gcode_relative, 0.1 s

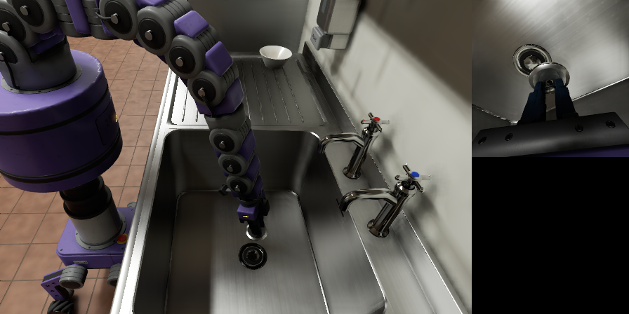R 596 -217 720, 26 -11 -96, 40 92 0, 19. Base. Camera 460 -706 1472, 8 73 -68, 100 -6 5

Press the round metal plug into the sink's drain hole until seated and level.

G91 G1 X0.0 Y0.0 Z0.0 A0.0 B0.0 C0.0 S0.2
